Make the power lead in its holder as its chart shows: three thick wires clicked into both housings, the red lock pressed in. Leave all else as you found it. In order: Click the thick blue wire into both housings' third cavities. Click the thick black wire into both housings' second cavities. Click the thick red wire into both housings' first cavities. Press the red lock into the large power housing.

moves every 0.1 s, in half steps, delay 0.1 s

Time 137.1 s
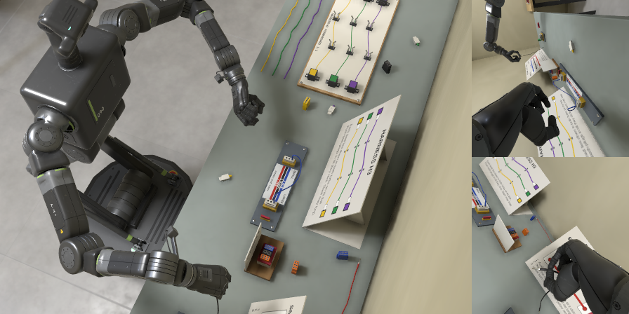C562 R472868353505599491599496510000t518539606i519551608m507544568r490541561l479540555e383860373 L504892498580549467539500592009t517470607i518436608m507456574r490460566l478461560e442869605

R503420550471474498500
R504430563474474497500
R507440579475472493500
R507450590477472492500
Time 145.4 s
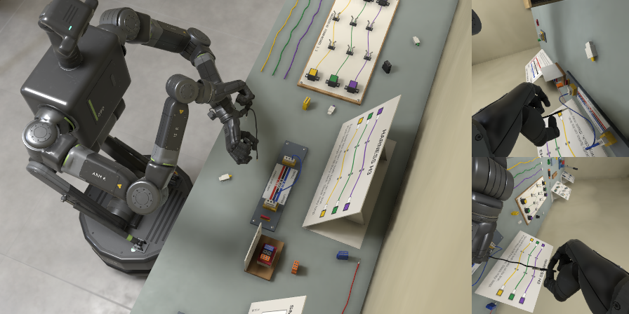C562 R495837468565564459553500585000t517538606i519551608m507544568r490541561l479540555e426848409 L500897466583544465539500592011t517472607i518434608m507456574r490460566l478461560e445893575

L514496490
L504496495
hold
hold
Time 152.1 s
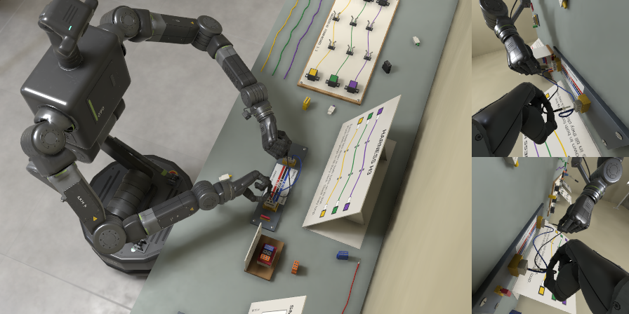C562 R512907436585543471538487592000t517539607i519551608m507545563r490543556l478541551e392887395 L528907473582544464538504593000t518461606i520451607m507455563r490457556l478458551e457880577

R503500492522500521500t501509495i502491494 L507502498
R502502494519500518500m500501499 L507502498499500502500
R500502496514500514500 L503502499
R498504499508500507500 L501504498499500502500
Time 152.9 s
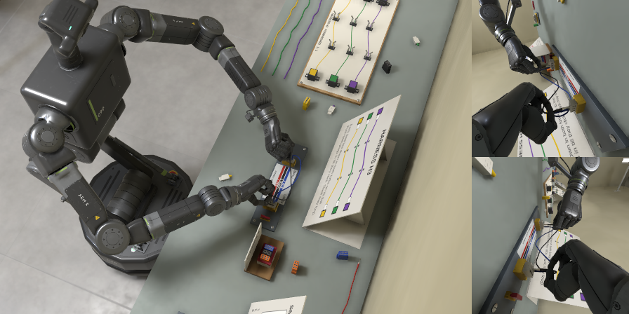C562 R513911435577561479541478589000t517539607i519551608m507546562r490543556l478541551e397876390 L530910472581546464538507592000t518461606i520451607m507455563r490457556l478458551e458879575

R497512501t501507496i502493495 L497512501
R497512501t501504498i501495497m500499502r500499501l501500501 L497510501
Rm500499504r500499502l501499502
Rm500499505r500499503l501499503
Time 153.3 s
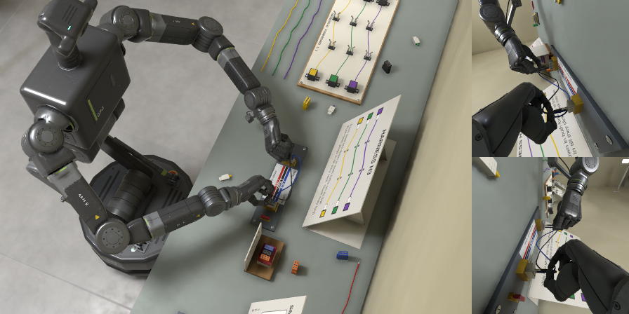C562 R512912435577561479541478589000t517538606i519551608m507545563r490542557l478541552e397877391 L530911472581545464538507592000t518460606i520451607m507455563r490457556l478458551e458879575

Rm499499504r500499503l500499503
Rm499499503r500499503
Rm500500502l500500502
Rm500500502r500500502
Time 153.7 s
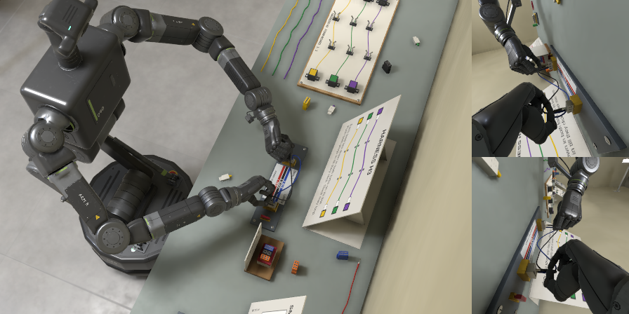C562 R513912435577561479541478589000t517538606i519551608m506543568r490541560l478540555e397877391 L530912472581546464538507592000t518461606i520451607m507455563r490457556l478458551e458879575

R496500499t501503498i501497497m500500502 L496506499
Rt500499499i500503499m500500502r500500502l501499502 L496510499
R496498499t500496500i499508500m500499503l501499503 L496512500
Rt500494501i499509500m500499503r500500502 L497514503
R501494498m500500502r500500502l500500502 L497516503
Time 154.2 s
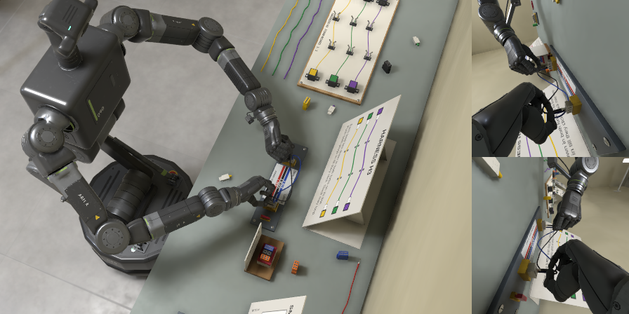C562 R512913435577561479541479589000t518538606i519554607m506543571r490541563l479539557e397877391 L530912472581545464538507592000t518460606i520451607m507455563r490457556l478458551e458879574

R504492495m500501502 L497518503
R506492496r500499501 L495522502
R503496497r500499501 L495524502
L495526502
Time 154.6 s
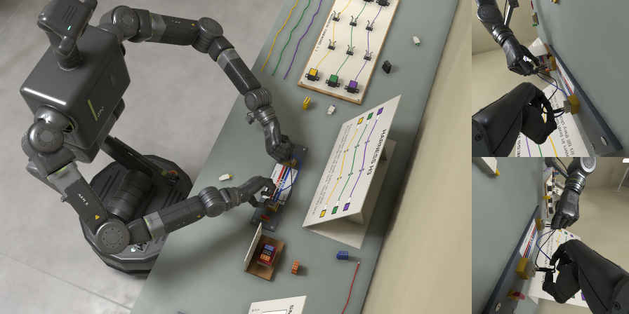C562 R513912434577561479541479589004t518533607i518561608m506543574r490541565l479539559e397876390 L530913472582545463538507592000t518460606i520451607m507455563r490457556l478458551e458880574

L497524503
L497522503
hold
hold
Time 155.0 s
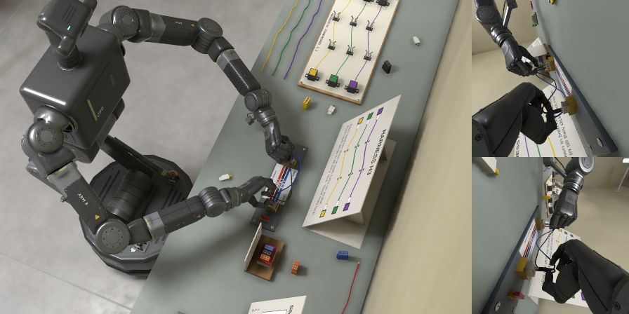C562 R513911434577561479541479589005t518533607i518561608m506543574r491540566l479539559e397876390 L530914472582545463538507592000t518460605i520451607m507455563r490457556l478458551e457880574

hold
hold
hold
R504502500
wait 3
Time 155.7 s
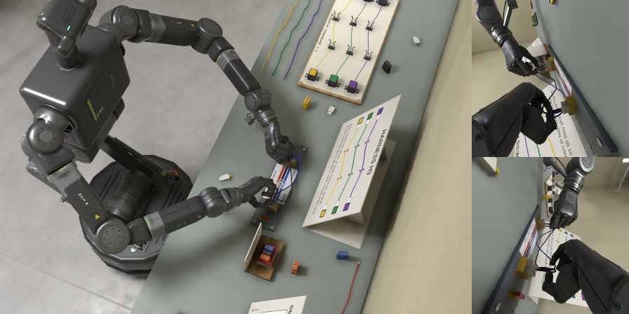C562 R513912434577561479541478589005t518533607i518561608m506543574r491540566l479539559e398876390 L530914472582545463538507592000t518460605i520451607m507455563r490457556l478458551e458880574

Rt500504500i500496500
Rt500505500i500495500
Ri500495500
Ri501495500
Ri501495500
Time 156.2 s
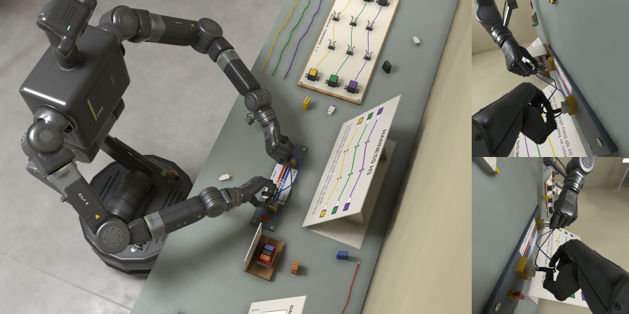C562 R513912434577561479541478589000t518537607i519556608m507543574r491540566l479539559e398876390 L530914472582545463538507592000t518460605i520451607m507455563r490457556l478458551e458880574

Rt500501500i501495500
Rt500502500i501495499
Rt500505499i501495498
hold
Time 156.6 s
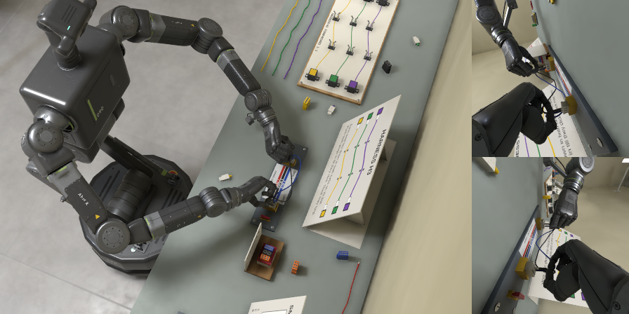C562 R513912434577561479541478589000t518537607i520552609m506543574r491540566l479539559e398876390 L530914472582545463538507592000t518460605i520451607m507455563r490457556l478458551e458880574

Rt500502498i500498498
Rt501509494i501491494m500500498r500500499l500500499
Rt501514491i502487491m500500497r500500497l500500497
Rm500500497l501500497
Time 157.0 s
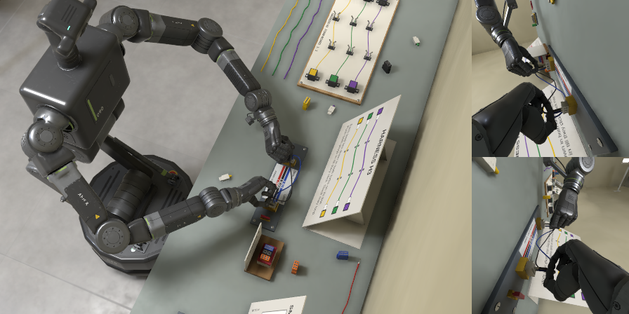C562 R513912434577561479541479589000t518538607i519552608m507544573r491540565l479539559e398876390 L530914472582545463537507592000t518460605i520451607m507455563r490457556l478458551e458880574

Rt501510495i502491495m500500497r500500497
R502502501t501510494i502491494m500500497r500500497l501501498 L495518502
R502506501m500500497l500500498 L496508500
R500512500t501511494i502490494m500500497r499500497l500500498 L498500499
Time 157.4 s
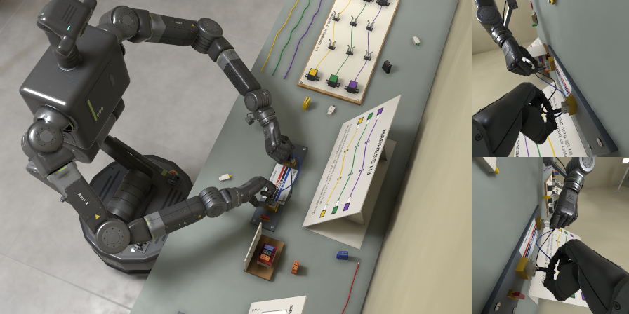C562 R513912434577561479541478589000t518538607i519551608m507544570r491540562l479540556e398876390 L530914472582545463537507592000t518460605i520451607m507455563r490457556l478458551e458880574

R498514499t501512493i502489493m500500497r499500497l500500498
R496518499t502514492i503487492m500500497l500501498 L497502501
R497522497t502516490i503486490m500500497r500501498l500501498
R495524496t502517489i503484489m500500497r500501498l500501498
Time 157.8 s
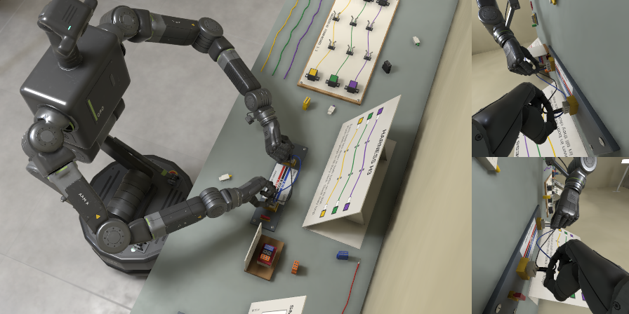C562 R514912434577560480541478589000t518539607i519551608m507544566r490540558l479540553e398876391 L530913472581546464538507592000t518460606i520451607m507455563r490457556l478458551e458880574

R495528496499500502500t503519487i504483487m500501498
R495530496r500501499l500501499
R496528499m500501499r500502499
R494530498
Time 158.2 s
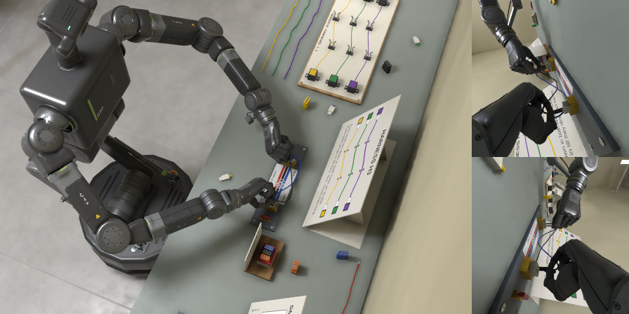C562 R513914434578560480540477589000t518539606i519551607m507545563r490541557l478541551e398876391 L530913472581545464538507592000t518460606i520451607m507455563r490457556l478458551e458880574

hold
hold
R496516499t503518489i504483489 L498500499t502483489i503515488
R500506500t501510493i502491493m500499503r500499502l500499501 L498498499t501490494i502507493m500500502r499501502l501501502
R500502500t500499500i500504499m500499507r500499503l501498506 L497498501t500502500i499494499m499501507r500502506l500501503
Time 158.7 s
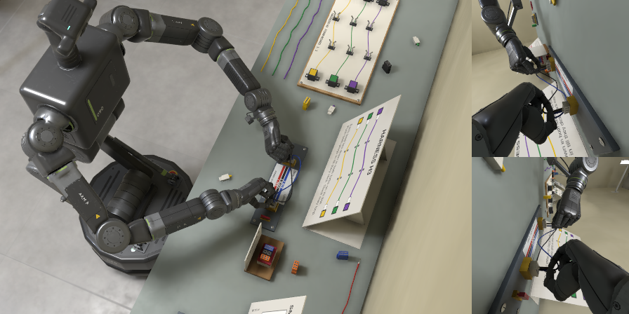C562 R513914434578560480540477589000t518539606i519551607m507545562r490542556l478542551e398876391 L530913472581545464538507592000t518460606i520451607m507455563r490457556l478458551e458880574

Rt500493500i499511500m500498509r500499506l501498507 Lt500509501i498486501m499503508r500503509l500501505
R498502499t500491501i498511501m499500509r500499505 Lt500511502i498486501m499501508l500501504
R496498500t500491501i498510501l500499504 Lt500510502i498489501m500500505r500501505
R478480507501500498500t500497500i499503500m500500502r500500502l500500502 L491492501t500503500i500497500m500500502l500500502
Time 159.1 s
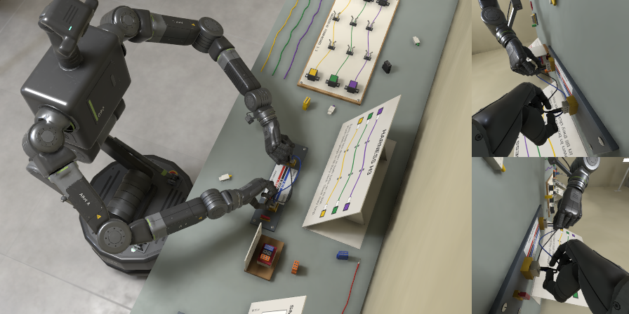C562 R514914434577561479541478589003t518534606i518560607m507543572r490541562l479539558e398876391 L530914473581546464538507592004t518467606i518439607m506457571r490460564l478460556e458880575

R461466513502502501500m500500501r500500502 L486488503m500500502l500500502
R460458509505510510500t500501500i500498500r500500502 L483486505
R470458500508518520500r500500502 L483486506i500501500m500499501
R479460494510522525500 L483486506l501500501
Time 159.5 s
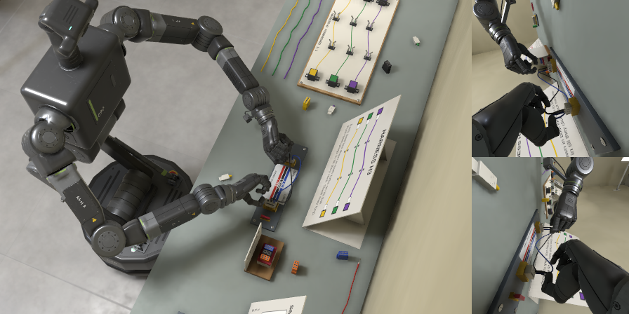C562 R508909436575563478544478587008t518531606i518564607m506543574r490541564l478539560e393880390 L528912473581546464538507592009t518470606i518436608m506457574r490460566l478460558e457880577

R479462492511524528500r500500501 L481486506
R479460492511524528500 L478484502
R479458494511524528500 L475482499l500501501
R479460494511524528500 L469484497
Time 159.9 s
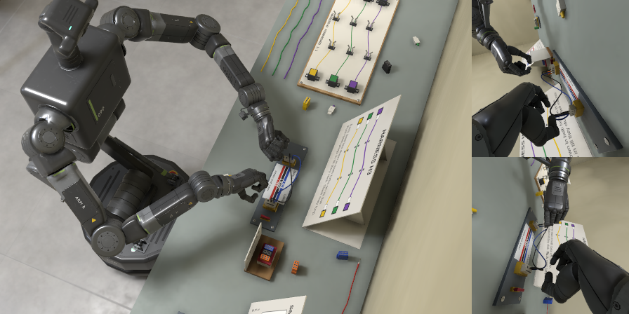C562 R503902434557578473561482577007t518531606i518563608m506543574r490541566l479539560e395879390 L524909474581546464538507592009t518470606i518436608m506456574r490460566l479460559e455881579

R479462492511524528500 L467484496502500501500
R479464492511524528500 L468484495
R482462491511524528500 L468482495502500501500
R485464488514524526500 L466482494
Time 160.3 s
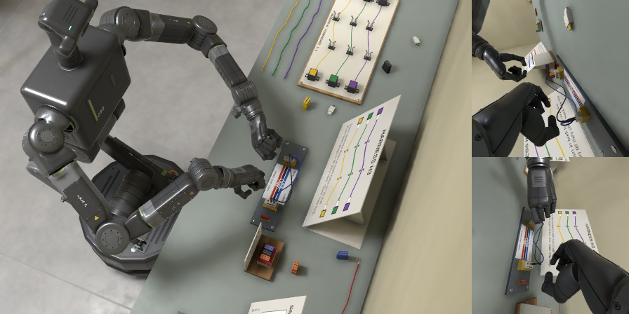C562 R498894433536589472577489564007t518531606i518563608m506543574r490541566l479539560e400875391 L518906474581546464538506592009t518470606i518436608m506456574r490460566l479461560e452884580

R491468484517524523500 L466482494503500499500
R500474477522526517500 L466484494
R509478471524526511500 L467484496502500501500
R516482468525526507500 L467482496
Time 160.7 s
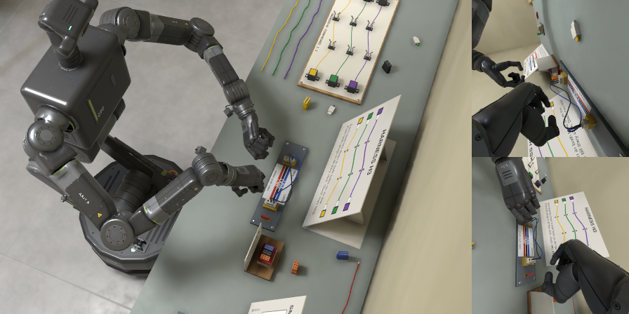C562 R496888430516596479588496548007t518531606i518563608m506543574r490541566l479539560e404870392 L511903473581547465538505593009t518470606i518436608m506456574r490460566l479461560e449886580

R521486465528524504500 L466482494504500501500
R522490463529524502500 L466484494
R523490462527526502500 L468482495
R522490463527526502500 L467482496502500501500
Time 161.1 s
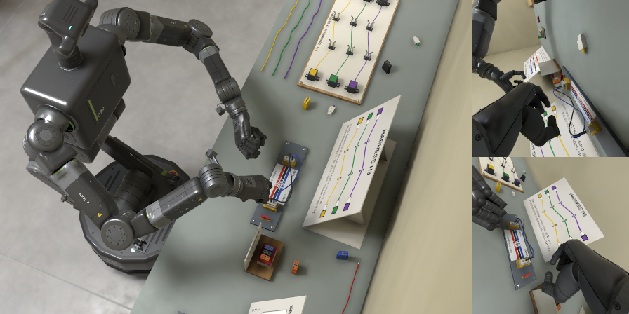C562 R500886423510599497595492530007t518531606i518563608m506543574r490541566l479539560e405869392 L505900472581548466538503593009t518470606i518436608m506456574r490460566l479461560e447888580

R524488464527526502500 L465484496
R522490463527524502500 L468484495502500501500
R521490465527524502500 L470484495
R521490465527526502500 L472484496502500501500
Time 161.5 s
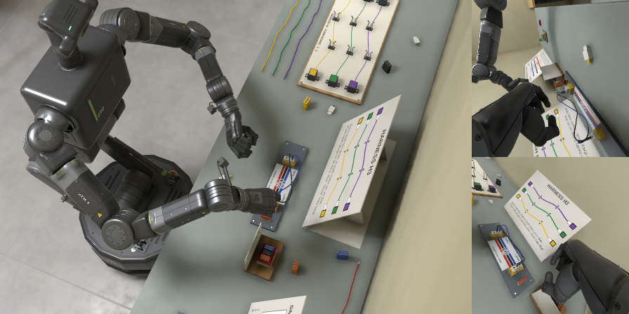C562 R505884416509598515599490510007t518531606i518563608m506543574r490541566l479539560e406869393 L498897471580549466538502593009t518470606i518436608m506456574r490460566l479461560e446890580

R521490465527526502500 L474486497
R521490465527524502500 L475488497502502501500
R521490465527524502500 L477488498
R521490465527526502500 L480488497
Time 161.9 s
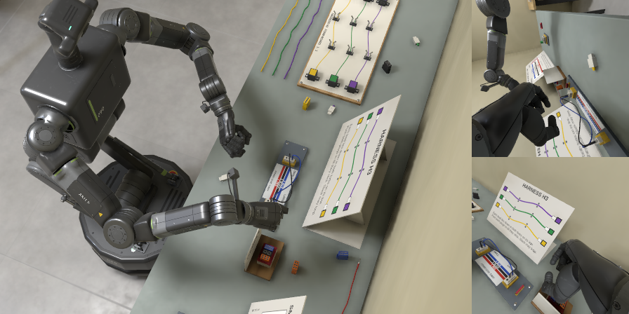C562 R510882409512594533599491490007t518531606i518563608m506543574r490541566l479539560e408868394 L493894470580550466538501593009t518470606i518436608m506456574r490460566l479461560e445891579

R521490467527526502500 L482490498
R518490468525524501500 L482492498502500501500
R517492472523520502500 L485492499
R513494477517516500500 L488494498
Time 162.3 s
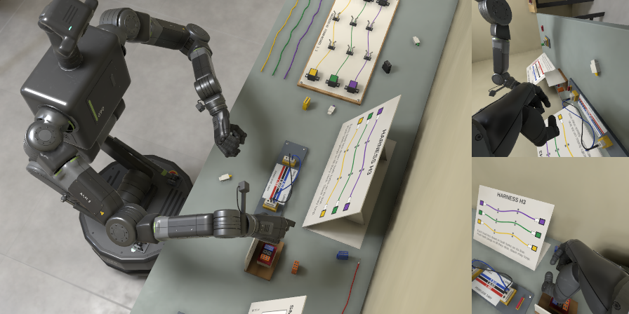C562 R515880403518586548596497471007t518531606i518563608m506543574r490541566l479539560e410866395 L489893470580550466538501592009t518470606i518436608m506456574r490460566l479461560e445891578

R507494486511512500500 L492494499
R503496492506506500500 L494496500
hold
L497498501
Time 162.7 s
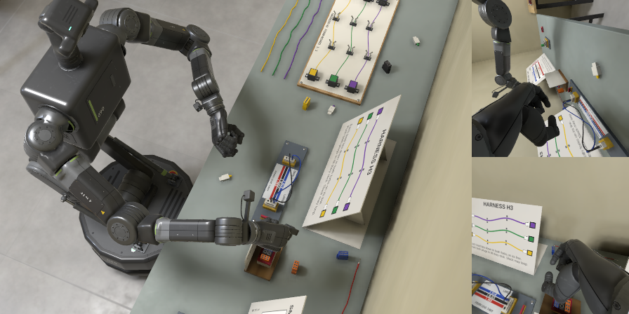C562 R518879399522581555593500462007t518531606i518563608m506543574r490541566l479539560e411865396 L488892469580550467538501592009t518470606i518436608m506456574r490460566l479461560e445892578

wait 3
R496498500 L499498502
R496496500
R496496500
hold
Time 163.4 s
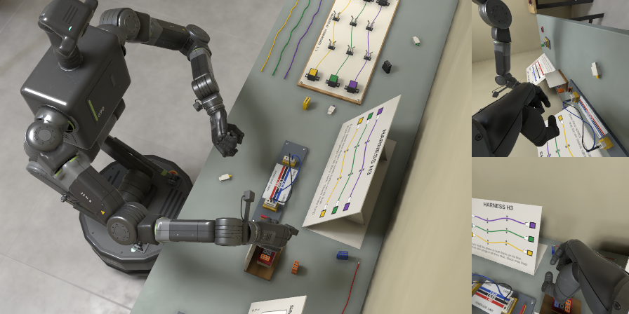C562 R517879399522581555593500463007t518531606i518563608m506543574r490541566l479539560e411865396 L488892469580550467538501592009t518470606i518436608m506456574r490460566l479461560e445892578

hold
hold
R496498500 L497498501
R494498498500502500500 B500500501
R493498495 B501500503
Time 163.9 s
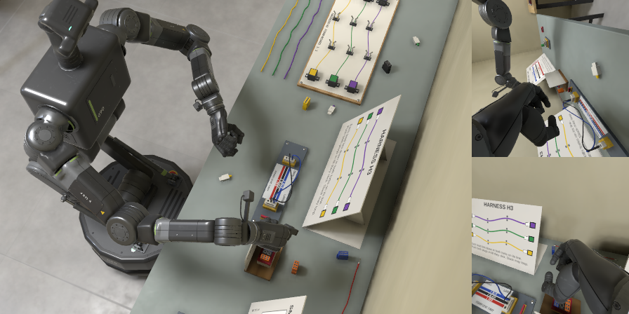C562 R517879399522581555593500462007t518531606i518563608m506543574r490541566l479539560e410865396 L488892470580550467538501592009t518470606i518436608m506456574r490460566l479461560e445892578

R491498495 B501500504
R488498491500502500500 B502499505
R485496490 B502499506
R483496487500504500500 B502499508
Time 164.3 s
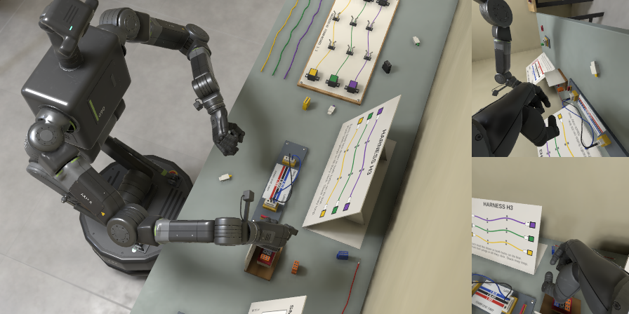C562 R517879399522581555593500462007t518531606i518563608m506543574r490541566l479539560e411866395 L489892471580550468537501593009t518470606i518436608m506456574r490460566l479461560e444892579

R482498485500504500500 B503499509
R478498485500504500500 B503499510
R477498481500504500500 B503499511
R473498480500504500500 B504499513
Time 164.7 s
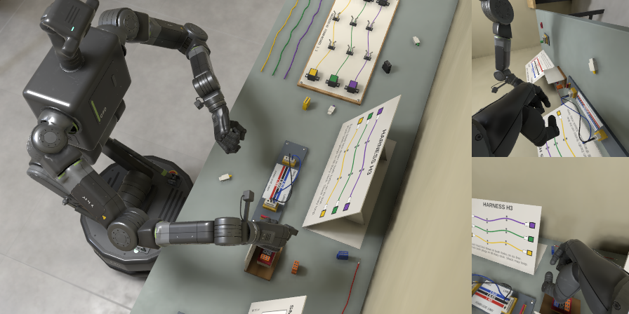C562 R517879399522581554593501462007t518531606i518563608m506543574r490541566l479539560e411868392 L490892473581550470534501594009t518470606i518436608m506456574r490460566l479461560e443892580

R470496478500506500500 B505499514
R469498476500506500500 B505499515
R469498476500506500500 B505499516
R465498474500506500500 B505498517
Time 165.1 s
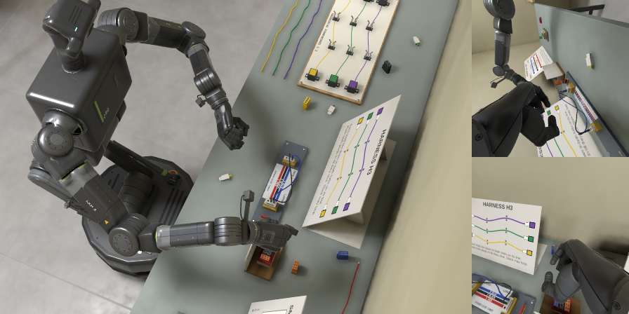C562 R517879399522581554593500462007t518531606i518563608m506543574r490541566l479539560e411871389 L493892477582550473530501595009t518470606i518436608m506456574r490460566l479461560e441892581

R464498472500508500500 B505498518
R462498469500508500500 B505498518
R461498468500508500500 B506498519
R459496468500508500500 B506498520
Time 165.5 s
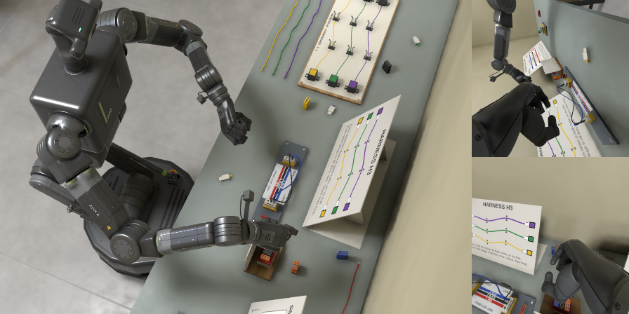C562 R517879399522581554592500462007t518531606i518563608m506543574r490541566l479539560e412874386 L495892481583550477526501597009t518470606i518436608m506456574r490460566l479461560e438892584

R457498467500508500500 B507498522
R457498467500508500500 B507498522
R455498466500508500500 B507498522
R452498463500508500500 B507498523
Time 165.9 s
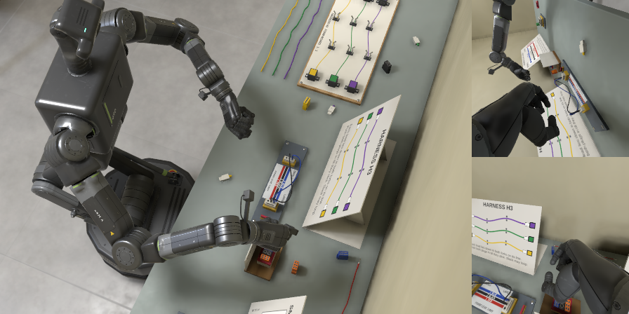C562 R517879400522581554593500462007t518531606i518563608m506543574r490541566l479539560e413876381 L499892488585550483519501598009t518470606i518436608m506456574r490460566l479461560e435892586

R450496462500510500500 B507498524
R453496461500510500500 B507498524
R452498463500510500500 B507498524
R450498462500510500500 B508498525
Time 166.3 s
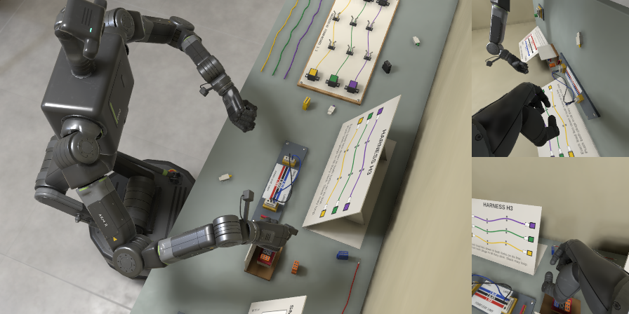C562 R517879399522581554592500462007t518531606i518563608m506543574r490541566l479539560e414878377 L501892496586550489512501599009t518470606i518436608m506456574r490460566l479461560e431892588

R451498460500510500500 B508498525
R451498460500510500500 B508498525
R449498460499510502500 B508498525
R449498460499510502500 B508498526
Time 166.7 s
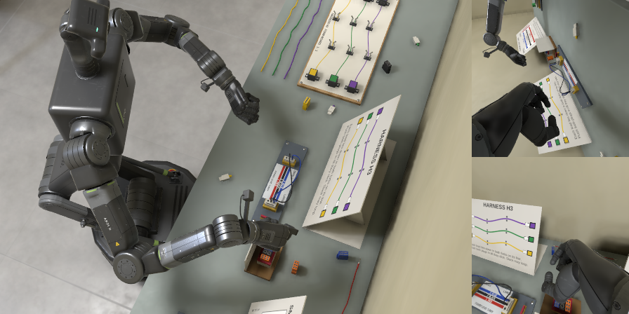C562 R517879400523581554592500462007t518531606i518563608m506543574r490541566l479539560e415878372 L504892502586550495506501600009t518470606i518436608m506456574r490460566l479461560e427892591

R451498460500510500500 B507497525
R450498462502510501500e438488471 B507497525
R451498460500508500500 B508498525
R451498460500508500500 B508498525
